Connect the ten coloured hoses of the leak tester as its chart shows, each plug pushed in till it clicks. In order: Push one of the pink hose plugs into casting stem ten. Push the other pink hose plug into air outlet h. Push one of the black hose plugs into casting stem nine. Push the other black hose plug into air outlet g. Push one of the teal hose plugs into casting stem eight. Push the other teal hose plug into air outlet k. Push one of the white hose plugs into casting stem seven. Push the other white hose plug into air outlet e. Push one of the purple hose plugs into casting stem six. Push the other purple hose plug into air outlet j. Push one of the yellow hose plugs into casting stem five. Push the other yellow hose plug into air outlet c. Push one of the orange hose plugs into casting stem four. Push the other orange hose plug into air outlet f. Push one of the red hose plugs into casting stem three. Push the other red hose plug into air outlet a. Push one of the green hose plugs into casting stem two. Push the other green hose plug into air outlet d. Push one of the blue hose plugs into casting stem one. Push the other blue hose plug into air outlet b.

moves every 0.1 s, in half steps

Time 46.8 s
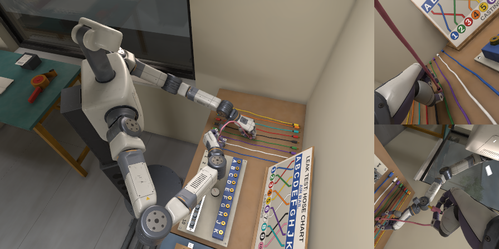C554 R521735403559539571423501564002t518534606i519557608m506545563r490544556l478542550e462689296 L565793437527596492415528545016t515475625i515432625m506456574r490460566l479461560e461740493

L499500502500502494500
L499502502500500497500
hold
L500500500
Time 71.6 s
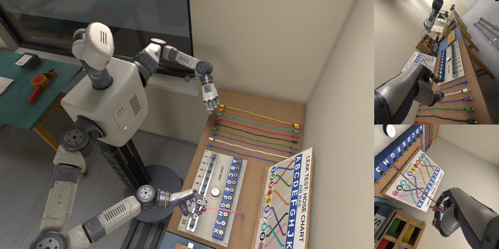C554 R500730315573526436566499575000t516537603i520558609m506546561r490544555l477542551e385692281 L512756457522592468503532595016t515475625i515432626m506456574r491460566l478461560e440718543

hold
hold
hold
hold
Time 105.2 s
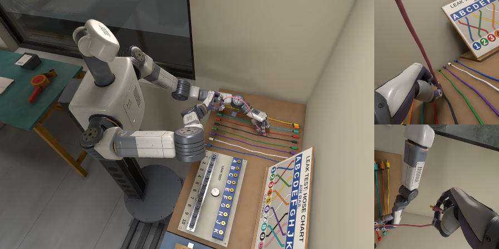C554 R530733449591539515493480598000t516537603i519558609m506546562r490544556l478542551e491667351 L585793444532584456423550539000t515467625i517448626m506456574r490460566l478461560e474749489

R500502497 L501496498t500490498i501508498l501500497
R499508483498502499500e499516477 L501476498t500488498i501507498m500500497r500500497l501500497
R499516465496502499500e496532456 L498450496m500500497r500500497
R498524442494504498500e489554431 L485430471502504507500t501488497i501508497m500500497r500500497l500500498
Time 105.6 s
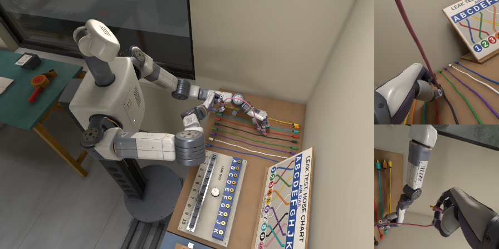C554 R529734446591539513493482598000t516537603i519558609m506546562r490544556l478542551e491670348 L585789444532584456422550539000t515466626i517448626m507456570r490460562l479461556e473749491

R497530428494504495500e484548427 L469424441504508514500
R494540412492506493500t503511495i502486491e480540429 L455430409507510519500m500500497r500499498l500499499e499498504
R497542404491506492500t503510496i502487492 L446434391507512522500t501489497i502512496l500499499e510492480
R495548400490508494500 L440452381509514526500t501488496i502513495m500500497r500499498l500499498
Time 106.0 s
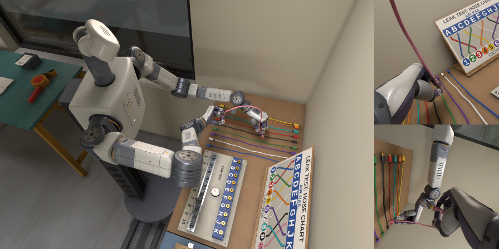C554 R529741429593536508496487599000t516537603i519558609m506546562r490544556l478542551e487678333 L577776429520589458420539545000t514465625i516446626m507456566r490459560l479460554e473749492

R496548398491508495500t502510496e464536423 L438460376509514526500t502487496i503515495m500499498r500499498e527488457
R496548398491508495500e447560408 L437472372510514528500t502485495i503516494m500499498r500499498l500499498e537476464
R495548400490508494500e437564408 L437478375510514528500t502484495i503517494m500499498r500499498e545466465
R494542407491506492500e438552422 L440482378509514526500i502517493e541468451
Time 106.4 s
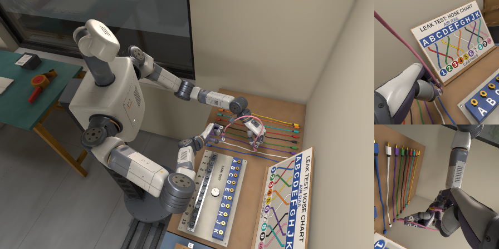C554 R528750409594533501501493600000t515537603i524557609m506546562r490544556l478542551e478687317 L564770404499593463419521555000t515464625i518447626m507455564r490458557l478459552e480745484

R496538417492506493500e442542436 L442484387509514524500r500499499l500499499
R498534426493506496500e446536447 L445486396507512522500
R499530435494506498500t504510495e449528452 L455486409507510519500t502488496i497512495r499499499
R496526444495504496500e452528461 L461490423507510517500t503491497
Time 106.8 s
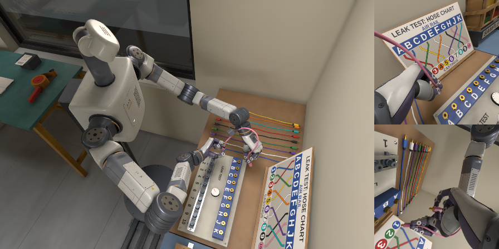C554 R527757394595530496505498600000t515537603i524557609m506546562r490544556l478542551e467694305 L553767384482593469422506562000t512459624i521453624m507455563r490457556l478458551e485740471

R498522453495504496500e461520468 L471492440505508512500
R498514472e476512482 L482494463503504508500t504493498i500507498
Lt504495499i501504499m500500501r500500501
Rt505510495 Lm500500502l501501501
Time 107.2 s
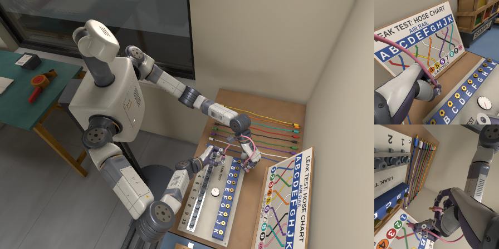C554 R527760387596528494507500600000t515537603i524557609m506546562r490544556l478542551e462697301 L548766375475593472424499565000t511461624i517452625m507455563r489457556l478458551e487737464

Lt504493499i501506498r500501502l501501502
R502500501 Lt504492498
Lm500501501
B500500494
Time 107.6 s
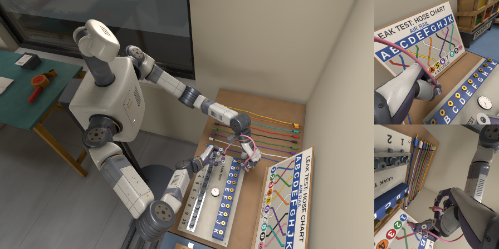C554 R527760388596528494507500600000t516537603i524558609m506546562r490544556l478542551e462697301 L548766376475593472424500565000t512461624i517452624m507455565r490458558l478459553e487737464

B500500480
B500500462
B500500446
Rt505511495i497487491 B500500436
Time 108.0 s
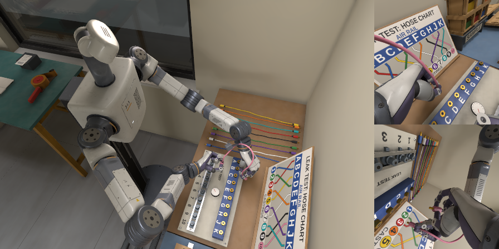C554 R523760376595528484516500599000t516537603i524558609m506546562r490544556l478542551e450697296 L543766362473593474430500572000t512461624i517452624m507456566r490458558l478459553e490737456

L497500497 B500500432
B500500434
B500500441
B500500455
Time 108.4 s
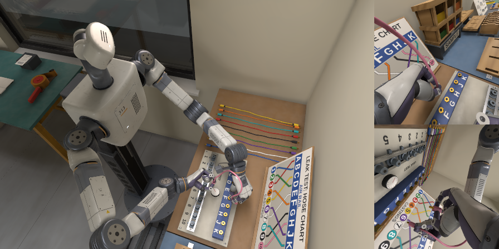C554 R512760353590528467534500594000t517537603i522558609m506546562r490544556l478542551e425697288 L529766336469593480445499584000t512461624i517452624m507456566r490458558l478459553e494737438

B500500471
B500500489
hold
hold
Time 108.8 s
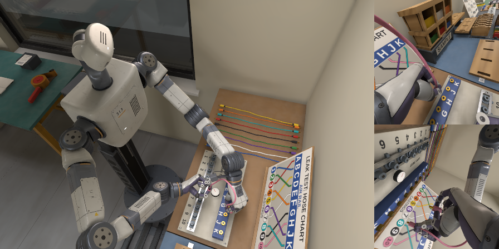C554 R508760347588528463539500592000t517537603i522558609m506546562r490544556l478542551e418697287 L524766329468593482450499586000t512461624i517452624m507456566r490458558l478459553e495737433

hold
hold
hold
hold
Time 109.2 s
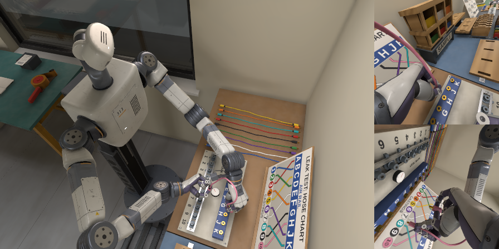C554 R508760347588528463539500592000t518537603i522558609m506546562r490544556l478542551e418697287 L524766329468593481449500586000t512461624i517452624m507456566r490458558l478459553e495737433

hold
hold
hold
hold
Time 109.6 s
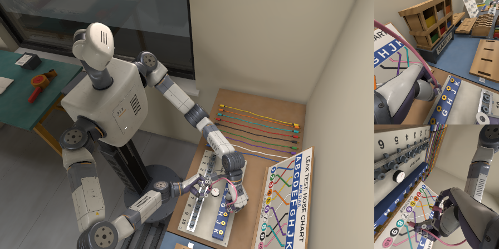C554 R508760348588528463539500592000t518537603i522558609m506546562r490544556l478542551e418697287 L524766329468593481449500586000t512461624i517452624m507456566r490458558l478459553e495737433

hold
hold
hold
hold
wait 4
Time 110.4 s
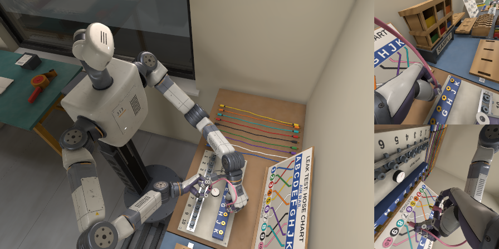C554 R508760347588528463539500592000t518537603i522558609m506546562r490544556l478542551e418697287 L524766329468593481449500586000t512461624i517452624m507456566r490458558l478459553e495737433

hold
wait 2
Rt505511495i499487492
hold
hold
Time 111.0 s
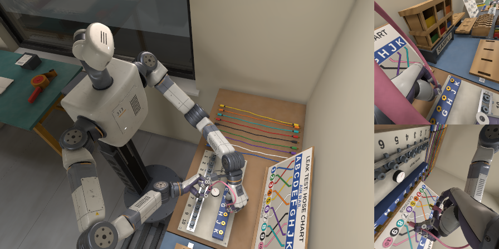C554 R508760347588528463539500592001t520536603i520558609m506546562r490544556l478542551e418697287 L524766329468593481449500586000t512461624i517452624m507456566r490458558l478459553e495737433

hold
hold
hold
hold
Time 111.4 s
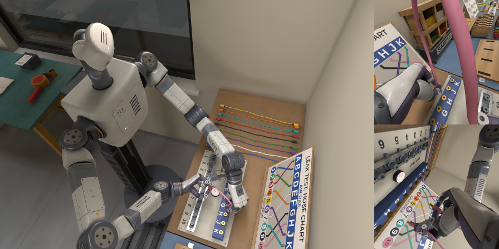C554 R508760347588528463539500592001t521536603i520558609m506546562r490544556l478542551e418697287 L524766329468593481449500586000t512461624i517452624m507456566r490458558l478459553e495737433

Rt500511495i501488492
hold
B500500504
B500500516
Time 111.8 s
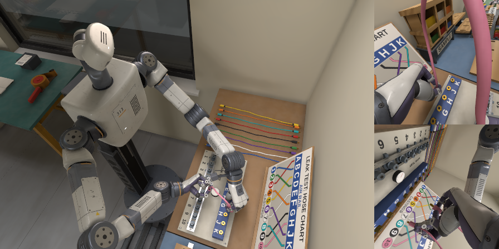C554 R509760348589528463538500592001t520536603i518558609m506546562r490544556l478542551e419697287 L525766330468593481449500586000t512461624i517452624m507456566r490458558l478459553e495737434

B500500533
B500500550
B500500562
B500500568
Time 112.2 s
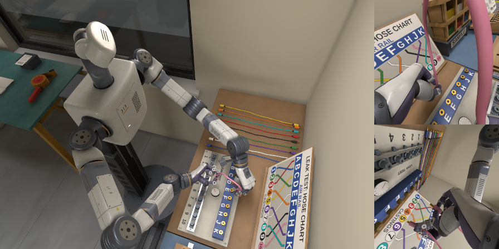C554 R517760362593528475527500596001t520536603i518558609m506546562r490544556l478542551e436697291 L536766346470593477439500579000t512461624i517452624m507456566r490458558l478459553e493737446

B500500567
Rt500511495 B500500561
B500500550
B500500533
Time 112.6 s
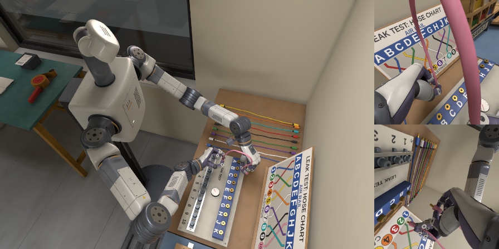C554 R526760384596528491509500600001t520536603i518559609m506546562r490544556l478542551e459697300 L547766372475593472426500567000t512461624i517452624m507456566r490458558l478459553e488737462

hold
Rt500510496
hold
hold
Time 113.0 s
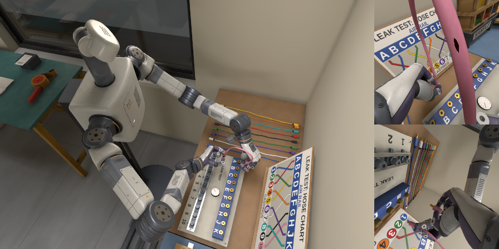C554 R527760387596528493507500600001t519536603i518559609m506546562r490544556l478542551e462697301 L548766375475593472424500565000t512461624i517452624m507456566r490458558l478459553e487737464

hold
hold
hold
hold
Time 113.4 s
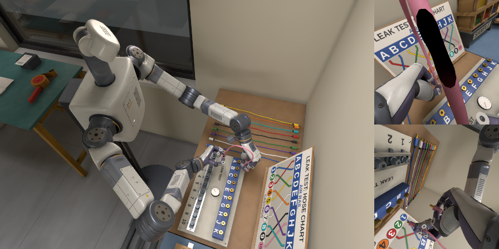C554 R527760387596528493507500600001t518536603i518559609m506546562r490544556l478542551e461697301 L548766375475593472424500565000t512461624i517452624m507456566r490458558l478459553e487737464

hold
R502488525503498503500t500510496i503487492 L513504533500500494500
R502476555505496504500 L527508569498502490500
R505464582507494504500 L539514601498502487500t503491498i501507498
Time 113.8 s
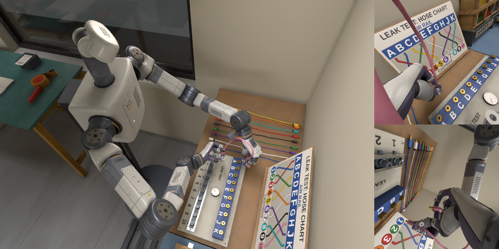C554 R527757393595529496505498600000t516537603i525557609m506546562r490544556l478542551e464697303 L551767383479594472425503566000t512461624i517453624m507456566r490458558l478459553e486738469

R504462592509494505500 L543514612498504487500t503492498i501506498
R505460595508494507500 L544516616498504485500
R503458593508492507500 L543514612498504485500
R503456593509492505500 L543518612498502485500
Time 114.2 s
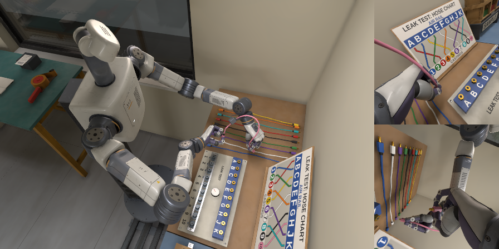C554 R528751410594533501502493600000t515537604i526557609m506546562r490544556l478542551e474695313 L559770403487595471427510567000t513461624i517452625m507456566r490458558l478459553e485741483

R503458593510492506500t504510495 L544518613498502485500
R504460592510494506500 L544524613498502485500
R506462588509494505500 L541530611499504486500
R503466578506494505500 L539536601498504487500
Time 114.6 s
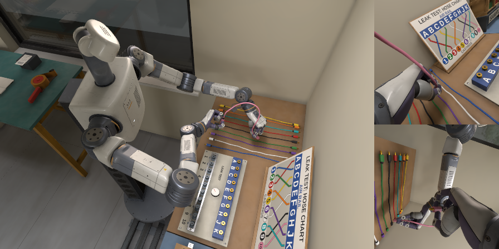C554 R529742430593537508497486599000t515537603i526557609m506546562r490544556l478542551e483692325 L569775427497595470430520569000t513461624i517452625m507456566r490458558l478459553e482741495

R503468569506494505500t505510495 L535540590498502487500
R501472562507494504500 L529544573499500489500
R502474555507496504500 L521546558499502492500t503491497i501508497
R502478547505496504500 L514548536t503492498i501506498
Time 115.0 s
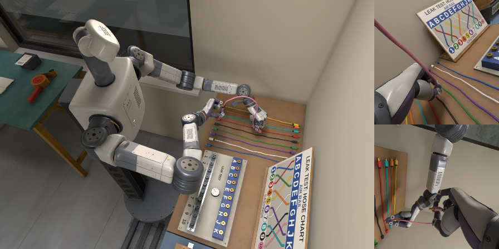C554 R529737442591539512494482598000t516537603i526557609m506546562r490544556l478542551e487689335 L574784441503595469432525569000t512461624i517452625m507456566r490458558l478459553e481741499

R502482540503496503500t505511495i495488492e513482533 L507548514
R501486533e513470533 L502540501
R500490524504498501500e512464535 L500532500
R501492514t506511494i494488491 L500518500
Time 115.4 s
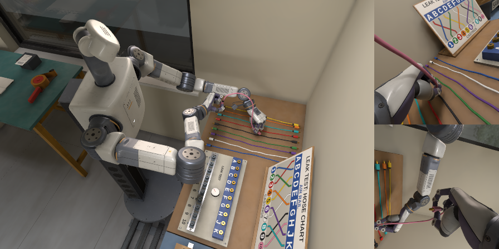C554 R530734448591540515493480598000t516537604i527556609m506546562r490544556l478542551e490684342 L575791442503595468432525569000t513461625i518452625m507456566r490458558l478459553e481741496

L498508499
hold
Rt503511495i502489494 L500498500501500498500
L500500500
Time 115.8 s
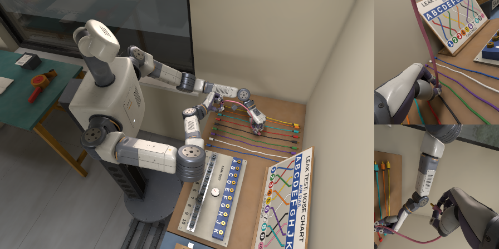C554 R530734449590540515493480598001t521536603i518559609m506546562r490544556l478542551e490683343 L575791442503595469432525569000t513461625i518452625m507456566r490458558l478459553e481742496

hold
hold
hold
hold
R499500502t500510495i503488493
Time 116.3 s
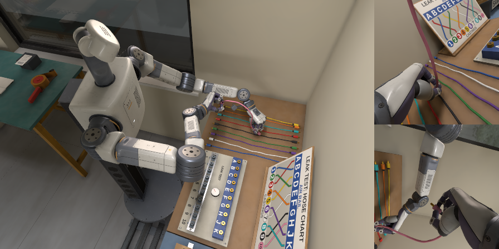C554 R530734449590540515493480598001t521537603i518559609m506546562r490544556l478542551e490683343 L575791442503595469433525569000t513461625i518452625m507456566r490458558l478459553e481742496

hold
hold
R500500500t499510496i500487492
hold
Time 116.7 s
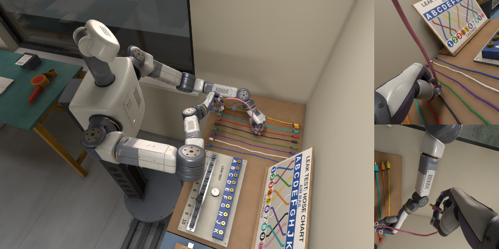C554 R529734449590540515493480598000t519537603i520559610m506546562r490544556l478542551e490683343 L575791442503595469433525569000t513461625i518452625m507456566r490458558l478459553e481742496

hold
Lt503496499i500502499m500500502r500500502l501500501
Lt503505500i499491501m500500505r500501505l500500503
Lt502513500i497478502m500501507r500501504l500500504
